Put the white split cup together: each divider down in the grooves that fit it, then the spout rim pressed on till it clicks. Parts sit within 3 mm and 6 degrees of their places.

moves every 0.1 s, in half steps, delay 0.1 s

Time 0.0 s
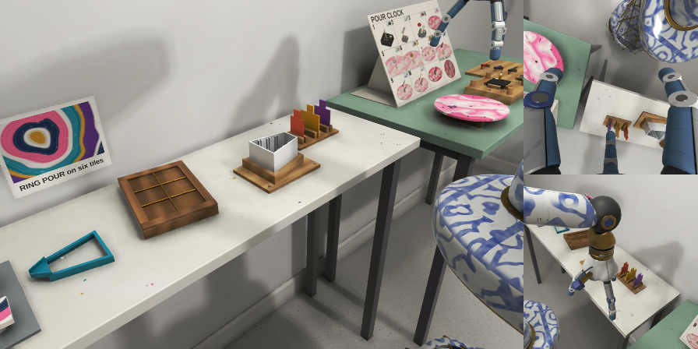C531 R610553466501600499414500449142t500418647i571541647m429541647e638482390

hold
R495504512t500506500i495497500m505497500
R488512527500498500500t500512500i490494500m510494500
R480520546500496500500t500511500i490494500m510494500
R475524557500494500500t500509499i491495499m509495499
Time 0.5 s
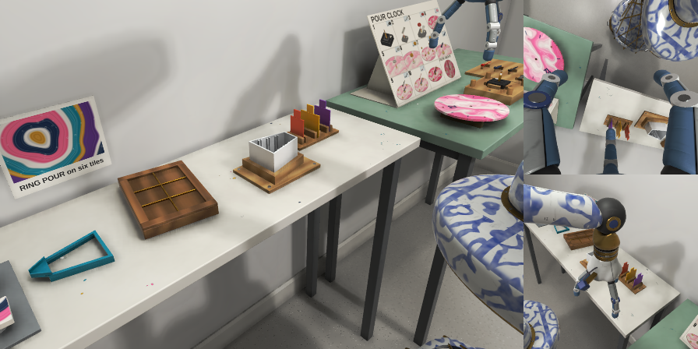C531 R608555471500600499414500448126t500429647i561535647m439535647e632481395

R474528565502494499500t500506500i491495500m509495500
R472530566502494499500t500505500i490495500m510495500
R472528566503494501500t500506500i490494500m510494500
R472528566501494502500t500507500i490494500m510494500
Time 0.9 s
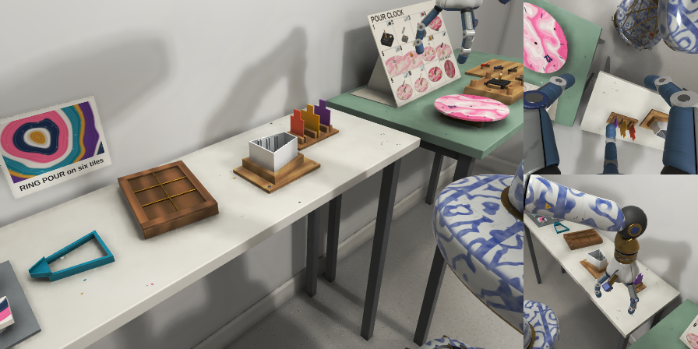C531 R602561484501600499417500444103t500437647i550529647m450529647e616482406

R473528567501496502500t500508500i490494500m510494500
R471530568503494501500t500508500i490494500m510494500
R471530568503494501500t500508500i490494500m510494500
R472528566503494501500t500508500i490494500m510494500
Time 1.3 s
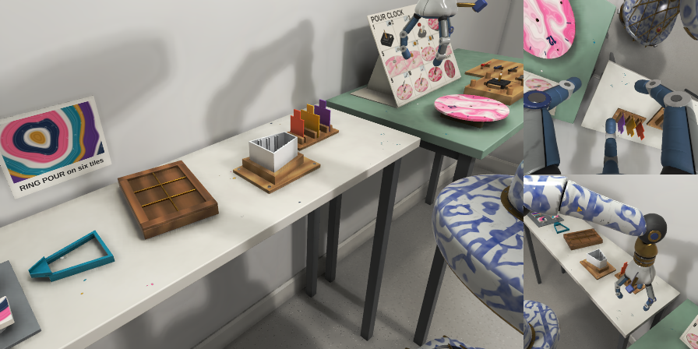C531 R597566497500600499419500441081t500446647i539523647m461523647e605486416

R472528566t500508500i489494500m511494500
R472528566501494502500t500511500i489494500m511494500
R471528567501494502500t500512500i489494500m511494500
R472528566503494501500t500512500i489494500m511494500
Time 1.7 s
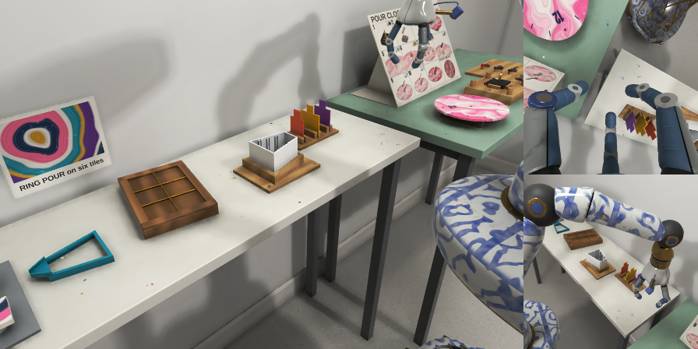C531 R592573511500600499422499438054t500458647i527516647m473516647e597494429

R472528566503494501500t500512500i495497500m505497500e473550558
R472528566t500513500i495497500m505497500
R472536561501496502500t500513500
R476544552503496501500t500505498i491495497m509495497
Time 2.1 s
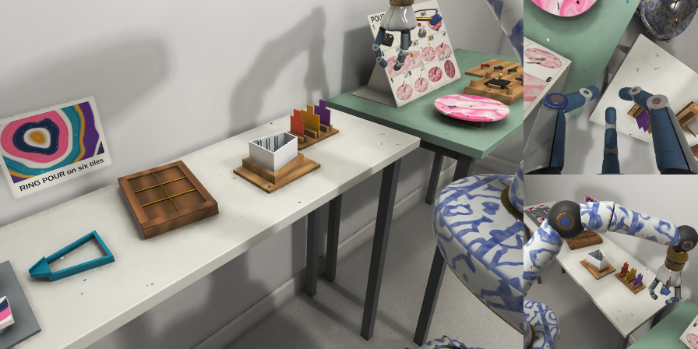C531 R585580526500600499424499435028t500476647i518511647m482511647e591507446

R485546536503496501500t500517491i476486485m524486485
R493540520t500504499i495497498m505497498
R497526506t500513496i488493493m512493493
R498510501t500493505i511508506m489508506
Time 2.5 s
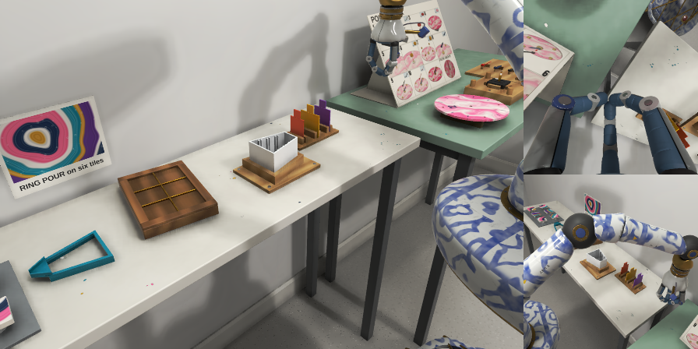C531 R583588531500600500425500434003t500487643i507503642m493503642e590513451

R500502500t500494504i510507505m490507505
hold
hold
Rt500499500 B500503500
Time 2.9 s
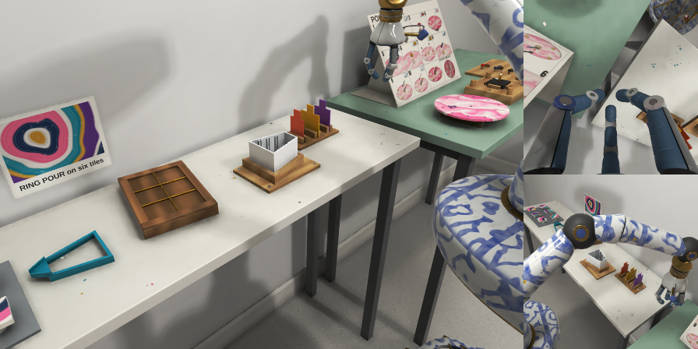C531 R583589531500600500425500434021t500481647i516509646m484509646e590513451

B500510500
B501520500
B501529500
B502538500
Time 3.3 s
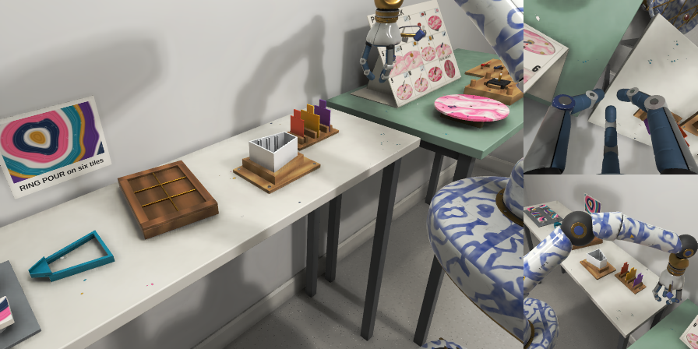C531 R576589528500600500425500434022t500480647i516510647m484510647e584513447

B502545500
B502551500
B502554500
B502557500
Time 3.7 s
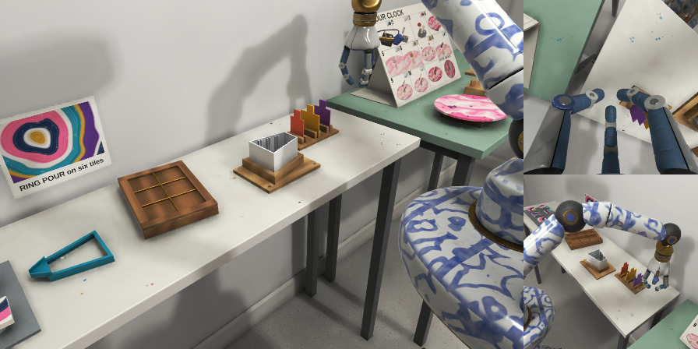C531 R561589519500600500425500434022t500480647i516510647m484510647e571513440

B502557500
B502553501
B502550501
B502544500
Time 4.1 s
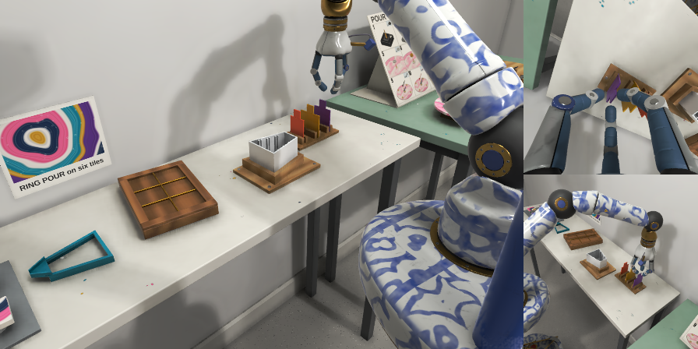C531 R540589508500600500425500434022t500480647i516510647m484510647e550513429

B502537500
B501528500
B501518500
B500508500
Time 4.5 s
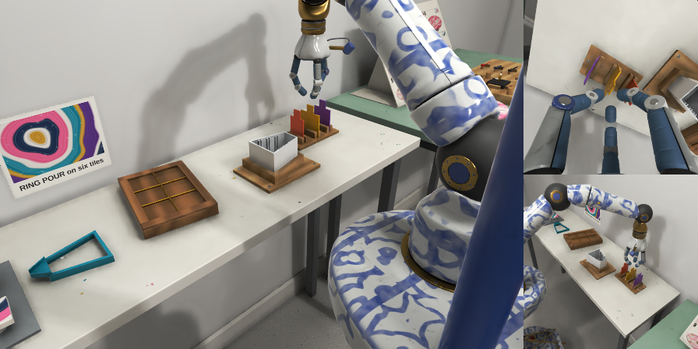C531 R527589501500600500425500434022t500480647i516510647m484510647e534513421

hold
hold
hold
hold
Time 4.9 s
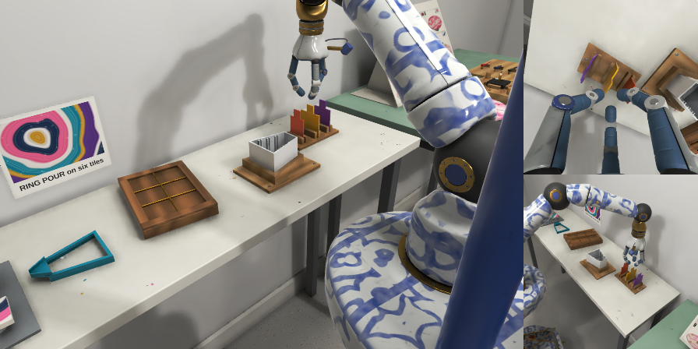C531 R527589501500600500425500433022t500480647i516510647m484510647e534513421

R503514501
R503528501t500503500i498498500m502498500
R503536501500502500500t500505500i496497500m504497500
R503534501t500505500i496497500m504497500
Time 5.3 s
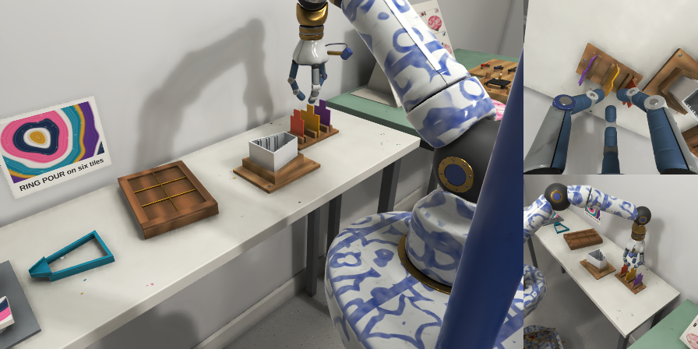C531 R527593501500600500425500434018t500483647i515508647m485508647e534514421

R500530500t500505500i495498500m505498500
R500524500t500505500i495498500m505498500
R500514500t500505500i495498500m505497500
Rt500505500i495497500m505497500
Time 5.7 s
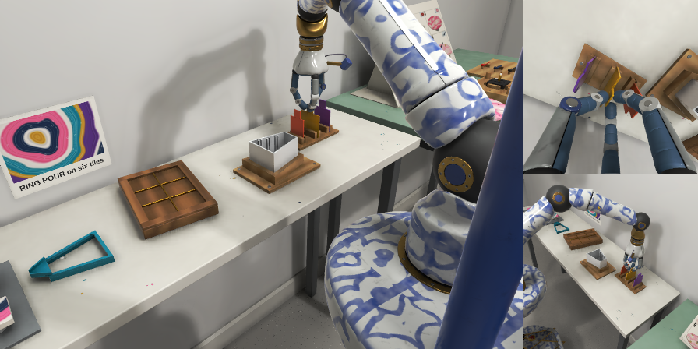C531 R527599501500600500425500434006t500489647i509506647m491506647e533515422

Rt500500499i495497500m500499500
Rt500502499i498498499m502498499
Rt500508496i492494494m509494494
Rt500515493i486491489m517490489
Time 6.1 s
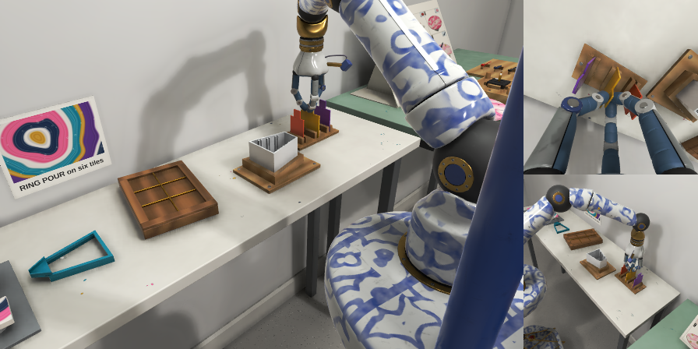C531 R527599501500600500425500434003t500490647i506505647m492505647e533515422

Rt500518490i482488486m520487486
hold
Rm518488487
Rm517488487
Ri483488487
hold
R500496500
R500480500
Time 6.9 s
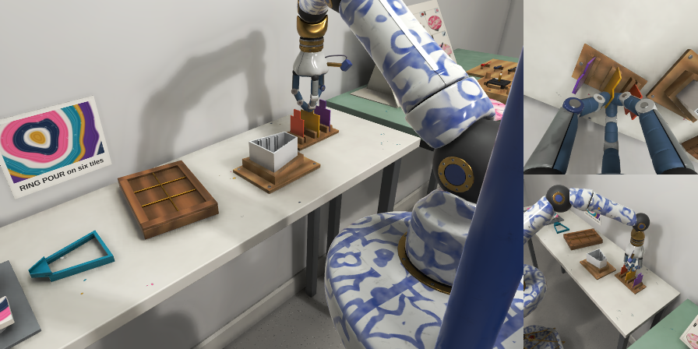C531 R527598501500600500425500434000t500491646i506505646m494505646e533515422

R500460500
R500432500
R501414497
R496412493i483487487m516487487
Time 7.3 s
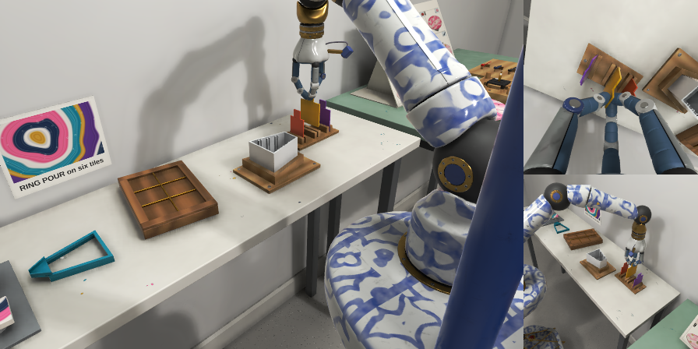C531 R527586501500600500425500434000t500491646i506505646m494505646e535512420

R492422486e499482482
R482442471e490476469
R473464451499500498500e488466454
R461482433
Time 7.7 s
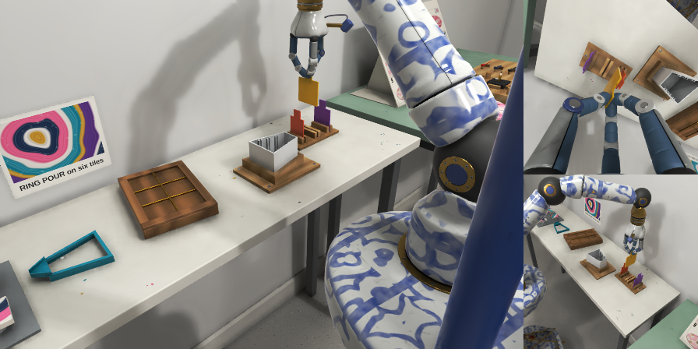C531 R524573495500600501425500434000t500491647i506504646m494504646e534506414

R452492417
R448498410502500499500
R447500408
R445500409
